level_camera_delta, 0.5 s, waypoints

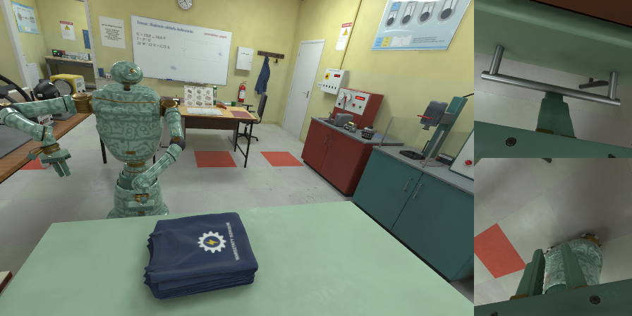R -780 608 913, 26 97 -1, -97 26 1, 23. L -372 784 800, 13 87 -47, -96 0 -26, 0. Base. Camera 1459, 5 41 91, 99 -13 0

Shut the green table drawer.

R500500500 L500500496499500500500 B500500500
